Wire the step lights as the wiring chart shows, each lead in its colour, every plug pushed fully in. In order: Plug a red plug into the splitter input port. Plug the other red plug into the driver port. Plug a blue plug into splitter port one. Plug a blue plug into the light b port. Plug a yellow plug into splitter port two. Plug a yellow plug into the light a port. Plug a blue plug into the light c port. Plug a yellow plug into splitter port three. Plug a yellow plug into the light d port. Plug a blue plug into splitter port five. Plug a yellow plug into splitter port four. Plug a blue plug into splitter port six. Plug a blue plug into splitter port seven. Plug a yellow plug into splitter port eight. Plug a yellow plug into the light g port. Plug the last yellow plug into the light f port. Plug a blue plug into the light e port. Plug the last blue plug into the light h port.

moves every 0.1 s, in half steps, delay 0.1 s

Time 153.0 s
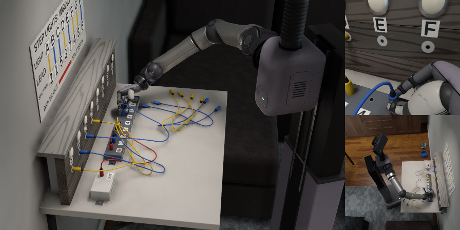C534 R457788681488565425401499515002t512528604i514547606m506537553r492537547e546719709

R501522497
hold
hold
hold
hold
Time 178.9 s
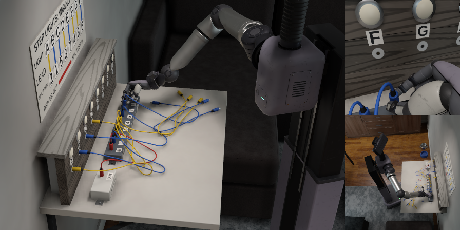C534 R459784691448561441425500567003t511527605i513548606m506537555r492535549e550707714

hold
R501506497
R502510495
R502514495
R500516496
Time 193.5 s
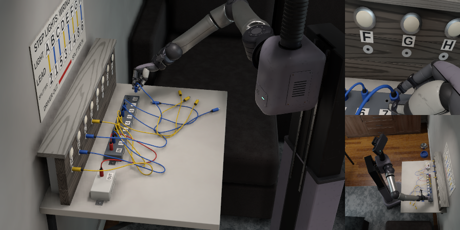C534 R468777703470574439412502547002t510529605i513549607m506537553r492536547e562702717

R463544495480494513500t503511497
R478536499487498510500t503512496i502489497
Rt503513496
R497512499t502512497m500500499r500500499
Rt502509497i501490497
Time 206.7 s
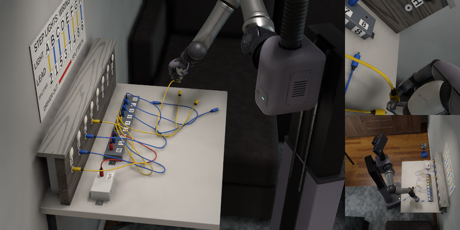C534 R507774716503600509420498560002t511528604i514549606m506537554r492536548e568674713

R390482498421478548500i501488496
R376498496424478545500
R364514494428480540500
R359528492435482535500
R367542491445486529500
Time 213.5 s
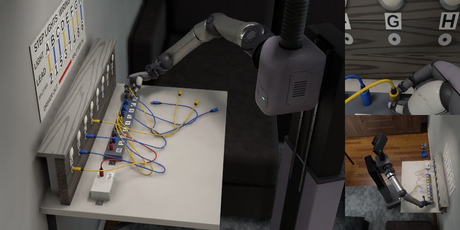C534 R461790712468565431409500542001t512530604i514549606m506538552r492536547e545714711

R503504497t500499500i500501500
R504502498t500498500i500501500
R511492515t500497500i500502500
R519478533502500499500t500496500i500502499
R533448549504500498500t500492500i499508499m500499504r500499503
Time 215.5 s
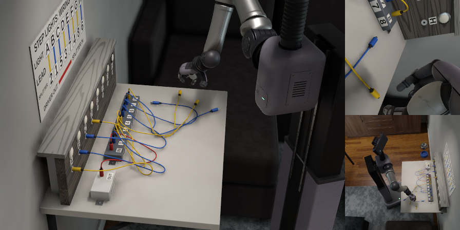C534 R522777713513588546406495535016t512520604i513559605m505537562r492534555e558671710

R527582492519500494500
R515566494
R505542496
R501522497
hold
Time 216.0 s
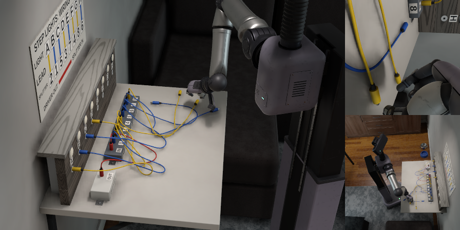C534 R529792712517579559406495533016t512520604i513559605m505537562r492534555e554694715

hold
hold
R501510497
R501518497
R501528497
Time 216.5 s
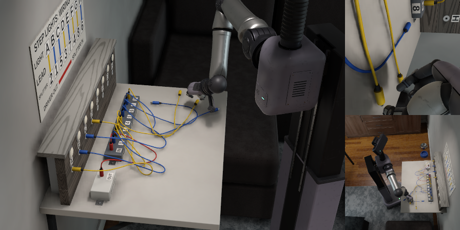C534 R529794712517579559406495533016t512520604i513559605m505537562r492534555e554695715

R499530498
R499530498
R499524498
R499518498
R499512498
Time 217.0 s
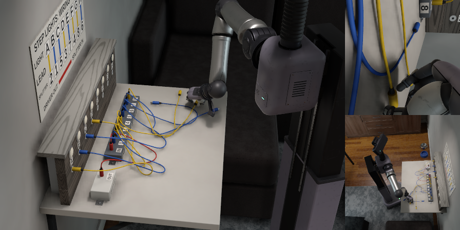C534 R530799712517579559406495533016t512520604i513559605m505537562r492534555e554700715

hold
Rt502500501
hold
Rt503504501i500495500
hold
Rt503505500i500495500
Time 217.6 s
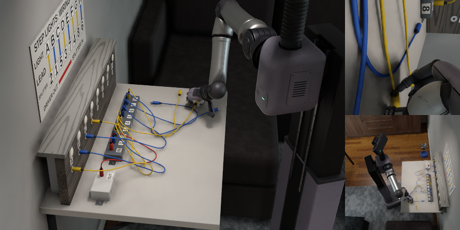C534 R529799712517579559406495533013t510521605i513557605m505537562r492534555e554701715

Rt503506500i500495500
Rt503506500i500495500
Rt503506500i501494500
Rt503507500i501493500
Rt503507500i501493500
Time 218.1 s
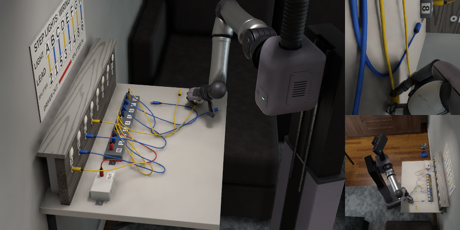C534 R529799712517579560406495533006t510526605i513552606m505537562r492534555e554701715

R502506499500500500500i501491499
Rt502506498i501492497
Rt503510496i502488495m500500498r500500498
Rt504514495i503485494m500500497
Rt503513496r500500497
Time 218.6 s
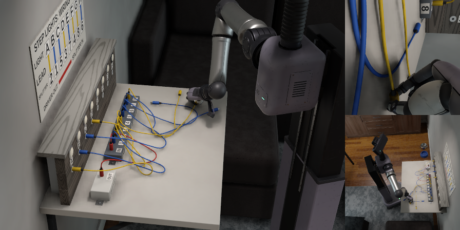C534 R529799712516578560406494533002t511529605i513550606m505537561r492534554e554701715

Rm500500497
Rr500500498
hold
Rm500500497r500500498
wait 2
Rm500500498r500501498
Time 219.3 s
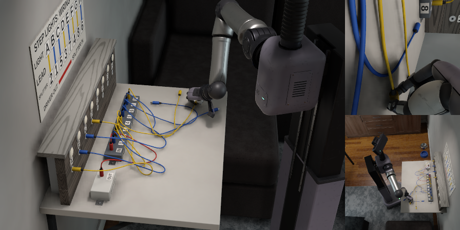C534 R529799713516578560406494533002t511529605i514550606m505537556r492534550e554701715

hold
hold
Rm500501498r500501498e509498505
hold
hold
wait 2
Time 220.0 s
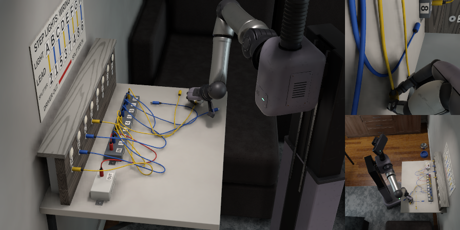C534 R529799713516578560406494533002t511529605i514550606m505538553r492536547e555702716

R501486497e516478506
R501462497499498498500e544464511
R495426498499492498500t502510497i501488496r500501500
R489400496499486498500t502507498i500491497
R476380495499472498500t502506498i500493497m500499502r500500501
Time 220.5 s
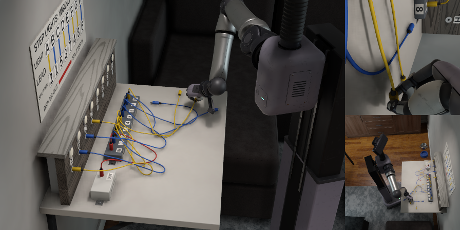C534 R529794713516578560405495531002t511529605i514549606m505538553r492536547e560697717

R459374496499460498500t502507498i501492497r500499502e596376480
R437384495499444498500t501509497i501491497e584382467
R417402495499434498500t501511497i502490497e563400464
R399430494502424499500i502489497m500500499r500500499
R388456495502420499500t501512496i502488496r500501499
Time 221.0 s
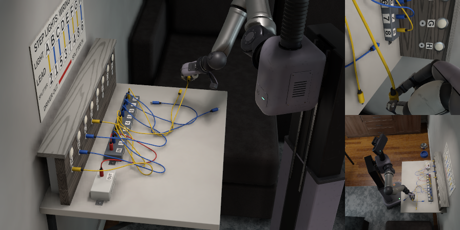C534 R519769712498579561400497502002t512528605i513549606m505537554r492535549e577675713

R382482495502418499500t502513496i502486495
R379498494502416499500r500501499
R380510496502416499500t502513496i502487495m500500499
R381518498501416497500
R383526501501416497500
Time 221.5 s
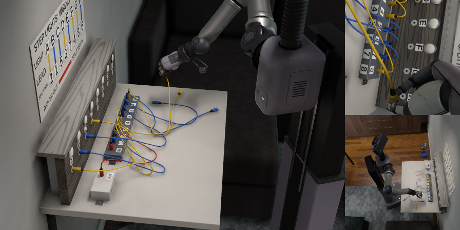C534 R493764711465578551416497445002t511528605i513549606m505537553r492537547e576675714

R383534501501416497500e454630525
R384538501502418499500
R385538496502422499500
R394534497501434502500
R405532498501446502500
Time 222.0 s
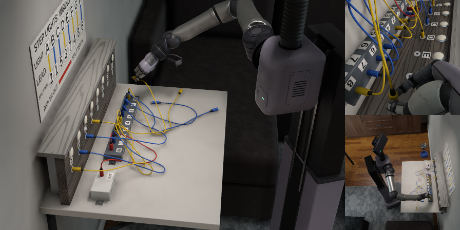C534 R468771710443579523462499408002t511528605i513548606m505537553r492537547e564699718

R426528502502464504500
R446524502502476504500t501509497i502491497
R470518502t500506498i501493498m500500501r500499501
R487510501t500507498m500500502r500499502
R496504500502500499500i501493498
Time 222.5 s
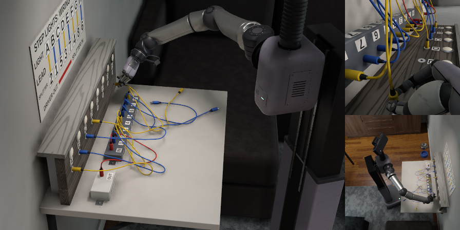C534 R453777710438578506488499401003t511528605i514549606m505537553r492536547e542707710

Rm500500502
hold
hold
hold
hold
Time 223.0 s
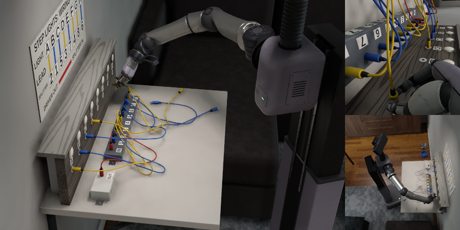C534 R452777710438578507489500401003t511528605i514549606m505537555r492536549e541707710

hold
hold
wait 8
R493498499
R484494498
R478494499
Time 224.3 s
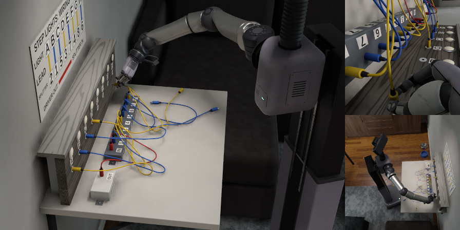C534 R452777710438578507488500401003t511528605i514549606m505537555r492536549e541707709

R479496498
R485498500
R490500498
hold
R497502499
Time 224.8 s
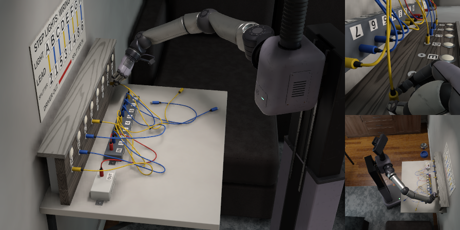C534 R448776710438578507489500401002t511528605i514549606m505537555r492536549e537708707

Rt502507498m500500501r500499501
hold
Ri501492497
Rt501508498i501490497m500500499
R499500498t501514495i502485494
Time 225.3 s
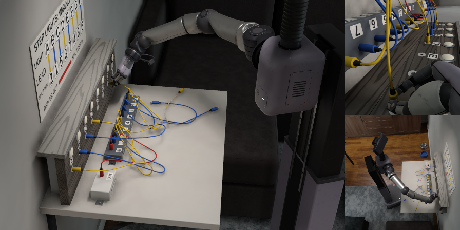C534 R448776710438578507489500401002t512528605i514549606m505537556r492535550e537709707

Rm500500498r500501499
R496500500t502517494i503483493m500500498r500501498
R493500499t502520493i503480492
R491502500t503522491i503478489r500501498
R488502499t503525489i502475487m500500499
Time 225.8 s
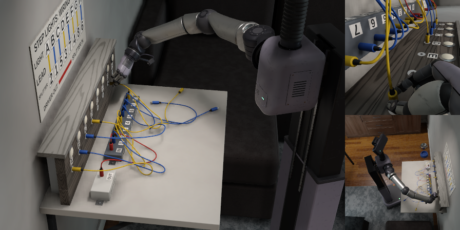C534 R447776710438578507488500401001t512529604i516548606m505537554r492536548e537709707

Rt504527488i503473486
Rt504528487i505473485
Ri505473485
hold
hold
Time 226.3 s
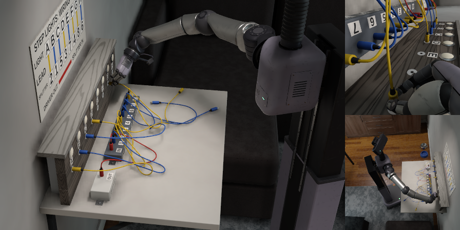C534 R447775710438578507489500401001t512529604i513548606m505537553r492536547e535709706

R489502500
R487502499
R482502499
R480502500
R481504502
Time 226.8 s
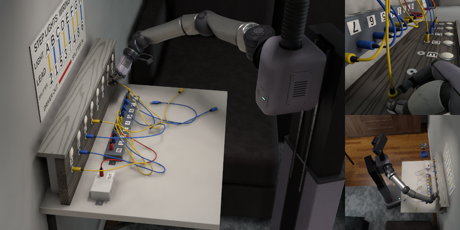C534 R446775710438579507489500401001t513529604i514548606m505537553r492536547e534710705

R483504501
Rt501528487
hold
hold
R494504501t500515495i502485494
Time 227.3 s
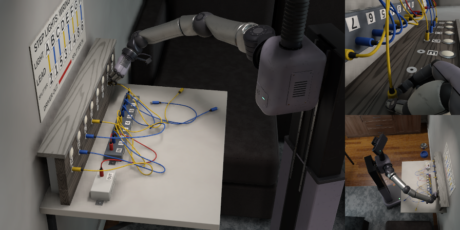C534 R445775710439579507489500401001t514529605i514548606m505537553r492536547e533710704

R497504499t501500500i500499500
Rt500499500i500501500
R502500499t500498500i500502500
R514486498t500497499i500503499
R534470498t499493499i499508499m500500502r500499502
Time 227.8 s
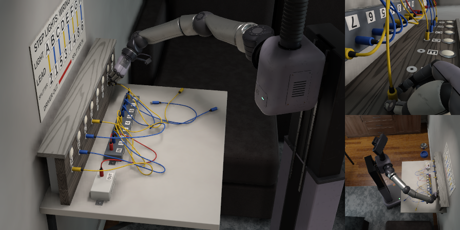C534 R445775710438578507489500401005t514526605i514550606m505537553r492536547e534710705

R565458504500506500500t499492500i499509500m500498503r500499504
R593462512498514501500t499495500i499507500m500499506r500499504
R607480520498534501500m500500505r500499505
R610500526498554501500m500500505r500499504
R601512525498570501500m500500504r500499504
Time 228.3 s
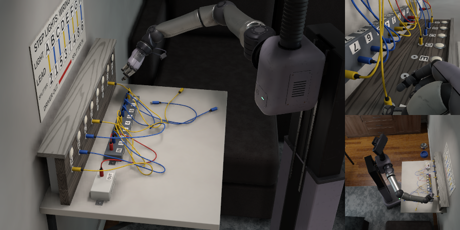C534 R460769714440578515476500403016t513519604i513559605m505536559r492535552e552703715

R589516524498580501500m500500502e601452510
R577516521497582503500i500499500m500501501e562430501
R568516520497584503500e519414494
R563518520499586503500e491418489
R562518521499588503500e479432487
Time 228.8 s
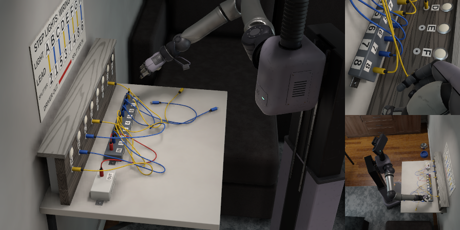C534 R479772720457579544427498432016t513519604i513559605m506537562r492534555e572693718

R565520524499590503500e478456490
R571524528500594500500
R575528532500598500500
R580532533500598500500
R585538535500594500500
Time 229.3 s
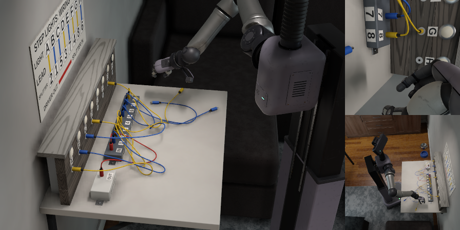C534 R494777726492579561400495493016t513519604i513559605m506537562r492534555e567685716

R586546536503586501500
R578556533503568501500
R565564528503550501500
R546564519502528499500
R526556510502514499500
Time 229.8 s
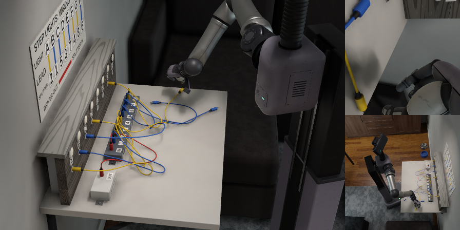C534 R511787733523579557410494544016t513519604i513559605m506537562r492534555e563692717

R512538503
R504520500500502500500
hold
R499502498
hold
hold
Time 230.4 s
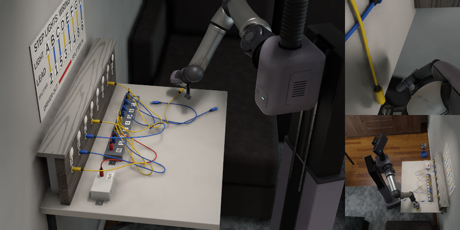C534 R514793735526579556412495548016t513519604i513559605m506537562r492534555e560696717

hold
R501510497500496500500
R501518497500492500500
R501526497500490500500
R501530497500492500500
R501528497
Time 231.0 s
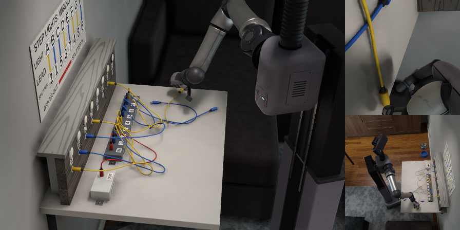C534 R514796734523579557410495544016t513519604i513559605m506537562r492534555e559697717

R501524497
R499518498
hold
R501508497t500501500
hold
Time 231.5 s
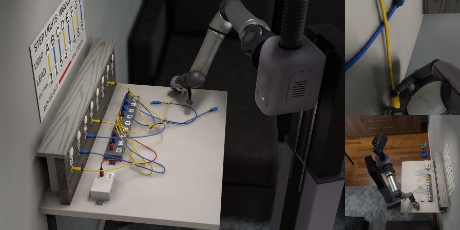C534 R514799734523579557410495543016t511520604i513559605m506537562r492534555e557700716

Rt502500501
Rt502504501i500495500
hold
Rt502505500i500495500
Rt502506500i500495500
Rt503507500i500495500
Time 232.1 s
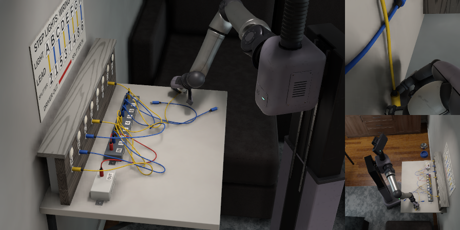C534 R514799734523579557410495543010t510522605i513554605m506537562r492534555e557700716

Ri501495500
Rt503507500i501494500
Rt503507500i501493500
Rt503503499i501495499
Rt502507498i501493497
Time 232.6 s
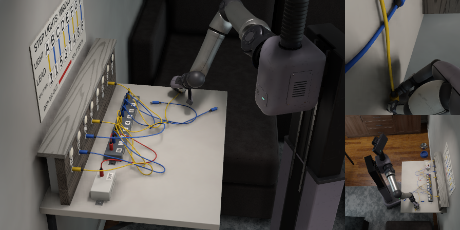C534 R514799734522579558410494543003t510528606i513550607m506537562r492534555e557700716

Rt503511496i502489495m500500497r500500497
Rt503514496i502486495
Rt503513496
Rm500500497r500500498
Rr500500498
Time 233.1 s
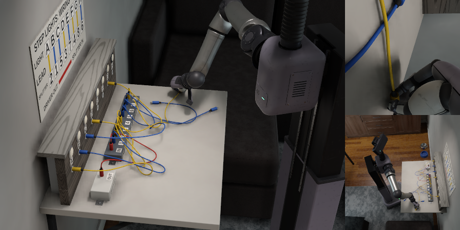C534 R513799734522579558410494543001t511529605i513550606m506537559r492534552e557700716

hold
Rm500500497r500500498
hold
R502502499r500500498
R501484497499498498500m500500498r500501498
R499458498499494498500
R495424493499480498500t502511497i502488496m500501498e543428503
